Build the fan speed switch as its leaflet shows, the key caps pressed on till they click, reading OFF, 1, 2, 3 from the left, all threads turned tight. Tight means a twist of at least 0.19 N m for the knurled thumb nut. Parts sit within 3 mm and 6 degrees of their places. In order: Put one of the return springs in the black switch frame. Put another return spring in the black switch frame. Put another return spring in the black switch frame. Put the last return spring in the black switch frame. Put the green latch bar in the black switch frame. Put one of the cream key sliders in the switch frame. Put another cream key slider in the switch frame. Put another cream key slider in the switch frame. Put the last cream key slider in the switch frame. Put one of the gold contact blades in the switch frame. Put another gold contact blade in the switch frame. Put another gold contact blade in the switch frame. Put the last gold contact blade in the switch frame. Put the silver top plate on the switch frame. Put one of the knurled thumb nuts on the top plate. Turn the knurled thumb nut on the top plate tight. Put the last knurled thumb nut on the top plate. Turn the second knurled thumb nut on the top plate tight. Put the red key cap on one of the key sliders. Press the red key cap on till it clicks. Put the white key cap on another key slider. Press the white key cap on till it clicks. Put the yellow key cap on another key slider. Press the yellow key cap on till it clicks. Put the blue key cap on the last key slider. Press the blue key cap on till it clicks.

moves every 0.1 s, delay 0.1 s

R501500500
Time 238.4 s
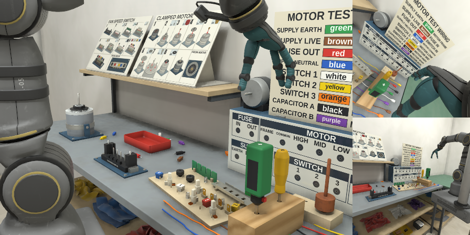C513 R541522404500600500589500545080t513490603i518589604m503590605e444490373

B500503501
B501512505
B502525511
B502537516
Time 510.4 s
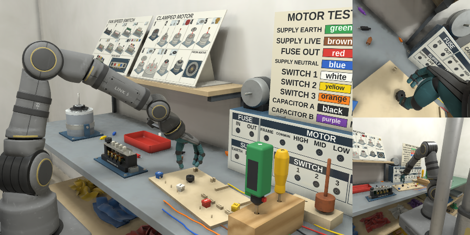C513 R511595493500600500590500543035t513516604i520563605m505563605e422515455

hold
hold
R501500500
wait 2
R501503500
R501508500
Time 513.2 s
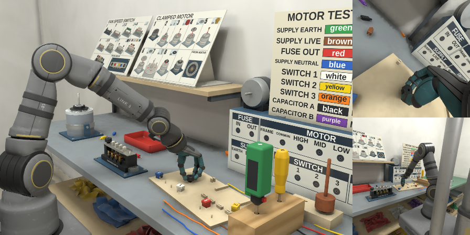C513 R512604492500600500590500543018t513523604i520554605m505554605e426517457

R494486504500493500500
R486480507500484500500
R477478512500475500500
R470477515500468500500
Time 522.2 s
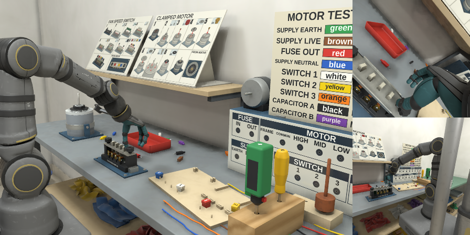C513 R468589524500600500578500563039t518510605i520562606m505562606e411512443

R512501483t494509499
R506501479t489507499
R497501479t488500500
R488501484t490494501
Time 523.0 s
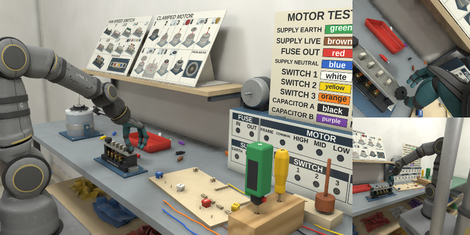C513 R466589518500600500578499563029t505520603i520562606m505562606e407512440

R498500519t507495501
R506500518t507499501
R514500513t506503500
R519500506t505507500
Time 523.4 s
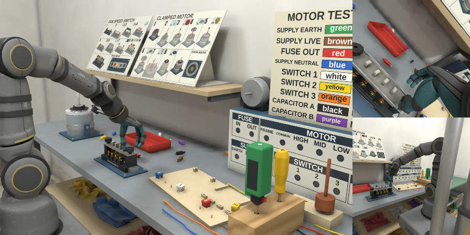C513 R465589523500600500578500563042t511507605i520562606m505562606e409512442

R520500497t502510500
R518500490t498512499
R513500483t495511499
R506500479t490511499
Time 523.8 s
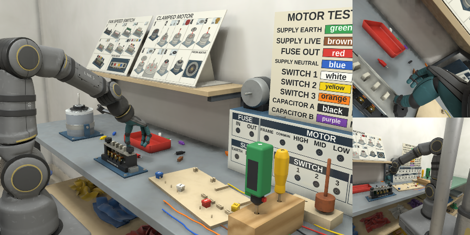C513 R469589523500600500578500562036t525513605i520562606m505562606e412512443

R499501479t486507500
R490500482t484498501
R483501491t486491501
R481501499t490485502
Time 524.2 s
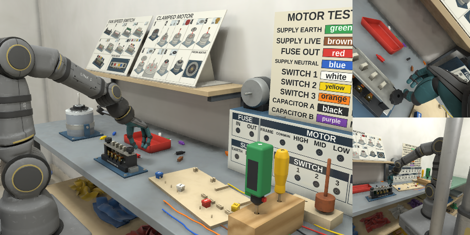C513 R469589518500600501578499562017t513532601i520562606m505562606e408512441

R483501509t495483503
R489502515t501483503
R497502518t505488502
R505501518t510495501
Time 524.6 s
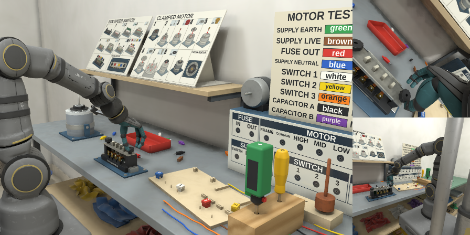C513 R465589520500600500578500563037t501512604i520562606m505562606e406512440

R513500513t511501501
R518500507t510507501
R520500498t507512501
R519500490t502515500
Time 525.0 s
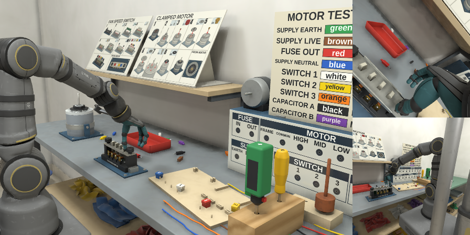C513 R467590524500600500578500563046t516503605i520562606m505562606e411512443

R513500484t497517499
R506501480t492515499
R499501480t486515499
R494501482t481513499
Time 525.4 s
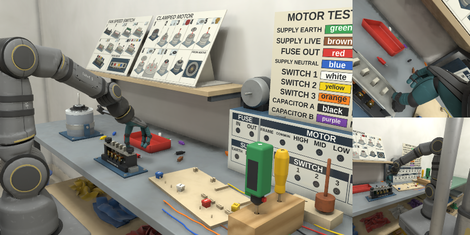C513 R469590521500600501578499562035t532514604i520562606m505562606e410512443

R490501489t477510499
R488501496t475507499
R490501504t474502499
R494501509t475500499
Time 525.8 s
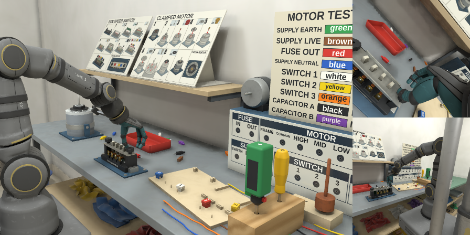C513 R465590519500600501578499562025t525524603i520562606m505562606e406512440

R503501513t479500499
R510501514t481503498
R517501511t485505497
R522501505
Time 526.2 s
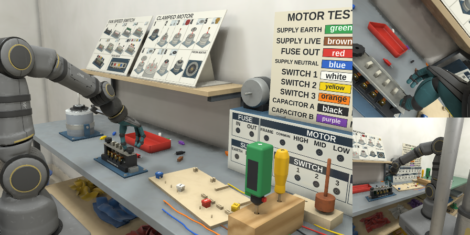C513 R464590523500600500578500562037t510512605i520562606m505562606e408512442

R523501496t489513497
R522501487t488515497
R516502480t484515496
R509502476
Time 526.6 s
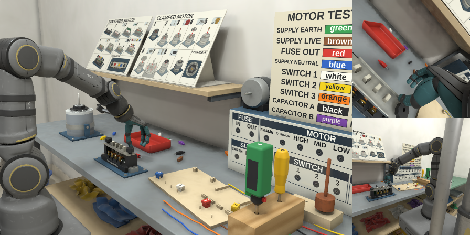C513 R470589523500600500579500562025t513524603i520562606m505562606e412512444

R495500482t498497500
R488500487t509492503
R484500494t511492503
R483500500t508494502
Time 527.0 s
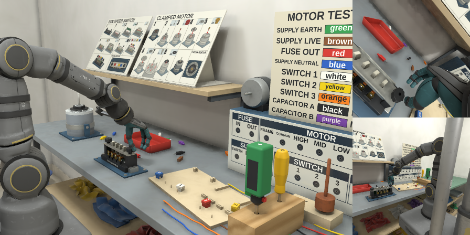C513 R469590517500600500578499562028t506521603i520562606m505562606e408512441

R487500503t506497501
Rt506498501
Rt506500500
hold
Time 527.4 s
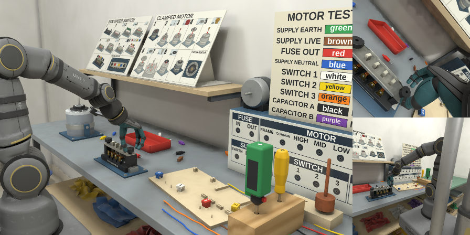C513 R465590518500600500578500563034t512515605i520562606m505562606e405512440

Rt503502500
Rt501502500
hold
Rt500502500
R501500501t499502500
R500500507
R499499513t499503499
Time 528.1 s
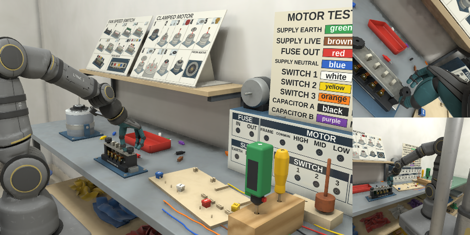C513 R465590518500600500578500563033t515516605i520562606m505562606e405512440

R503499517t499503499
R508499517t500505499
R514499513t500507499
R519500506
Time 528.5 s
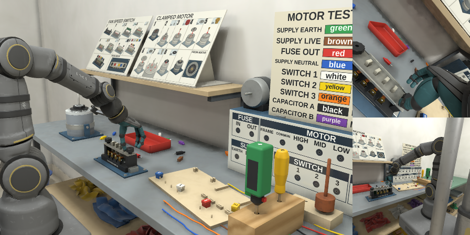C513 R465590522500600500578500563037t514512605i520562606m505562606e408512442

R520500497t497509499
R519500489t495508499
R513500483t491506499
R505500480t490501500
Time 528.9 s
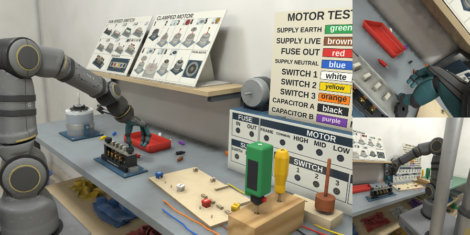C513 R470590524500600500578500562028t519521604i520562606m505562606e412512444

R494501482t494497501
R487501486t497495501
R483500494t500494501
R483500502t502493501
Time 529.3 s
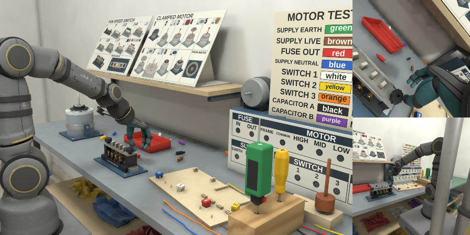C513 R470590518500600500578500563026t508523604i520562606m505562606e407512441

R486500510t504493501
R490500516t506494501
R499500519t507498501
R506500518t508502500
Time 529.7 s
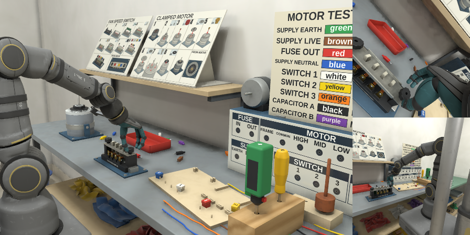C513 R465590519500600500578500563036t507513604i520562606m505562606e406512441

R514500513t506505500
R519500507t503507499
R520500498t500508499
R518499490t497508499
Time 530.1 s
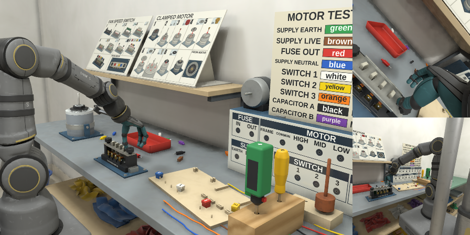C513 R467590524500600500578500563037t518512605i520562606m505562606e411512444

R512500483
R506500479t490504500
R496501481t488498501
R488501485t489492502e478501494
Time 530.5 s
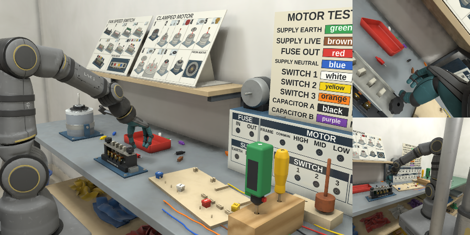C513 R471590521500600500578499562023t520526603i520562606m505562606e410512443

R482501493t492488502
R481501501t497487502
R484501509t501488501
R490500515t504491501
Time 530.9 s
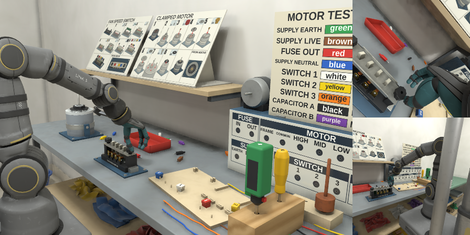C513 R467590517500600500578499563029t505520604i520562606m505562606e404513441

R499500518t506496501
R507500517t506500501
R514500513t505503500
R518500506t504507500
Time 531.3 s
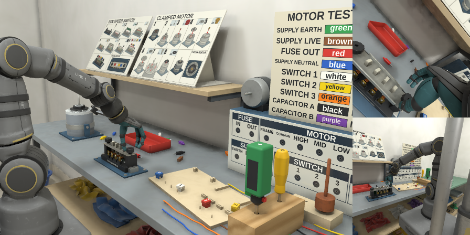C513 R465590522500600500578500563041t511508605i520562606m505562606e407512443

R520500498t501510499
R518500490t498512499
R513500483t494512499
R507500479t492511499
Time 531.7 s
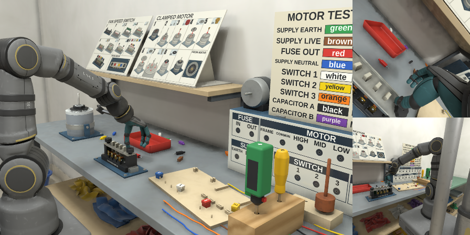C513 R469590524500600500578500562039t524510605i520562606m505562606e411512444

R499501479t487508500
R492500482t483500501
R484500490t484491502
R481501498t484484503
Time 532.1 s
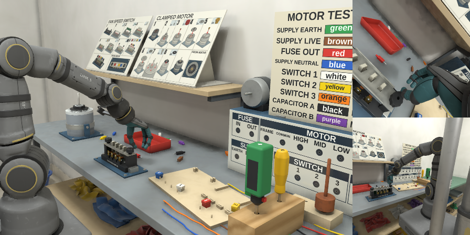C513 R470590519500600501578499562015t520534601i520562606m505562606e406512443

R484501501t489479503
Rt496478503
Rt502478503
Rt505486502
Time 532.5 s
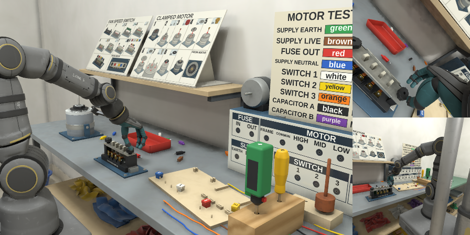C513 R465590518500600500578500562029t501520602i520562606m505562606e403513441

Rt508500501
Rt508506501
Rt506508500
hold
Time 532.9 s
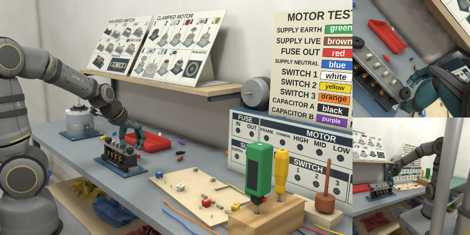C513 R465590518500600500578500563037t509512604i520562606m505562606e403513441

R500500500
R498501498t501502500
R496503497t502502500
R496503496t502502500
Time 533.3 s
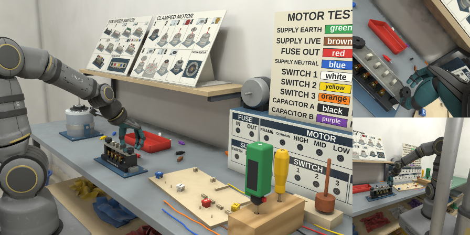C513 R464590518500600500578500563033t512516604i520562606m505562606e403513441

Rt501501500
hold
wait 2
Rt500504500i500493499m501494499
R501500500
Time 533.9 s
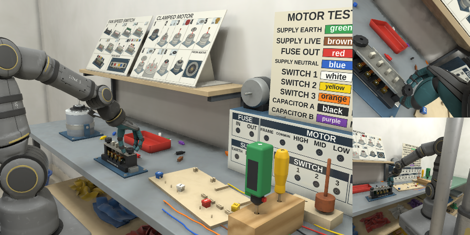C513 R463591517500600500578500563032t513517604i520562606m505562606e401513441

Rt499504500i500494500m500495500
Rt499504500i499500500m500495500
Rt500504500i500501500m500495500
Rt501506499i499495499m500497499
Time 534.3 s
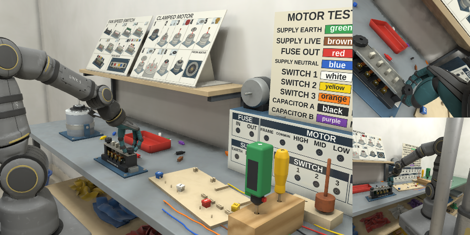C513 R463591517500600500578500563022t513521605i520557605m506556606e401513441

Rt502520494i499488497m499491496
Rt502522492i498487497m499489495
R501500500500506500500t502524491i498487496m499488495
R501500500500517500500t502525490i498487495m500487494
